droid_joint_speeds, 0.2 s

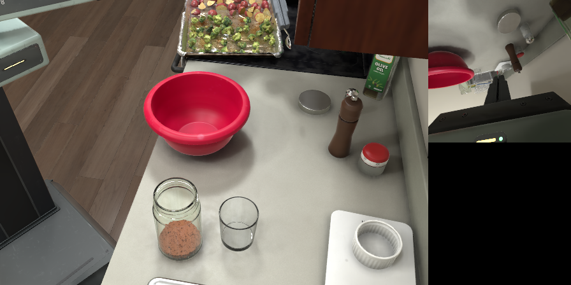R joints -71 339 -60 -102 -77, 521 690 222, 73 -47 -49, 59 80 10, 1. Torso joints 764. Camera 1102 -145 821, -49 49 -72, 71 70 0

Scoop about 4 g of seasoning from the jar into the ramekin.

[0.11, -0.128, -0.23, -0.03, 1.09, 1.00, 0.000]
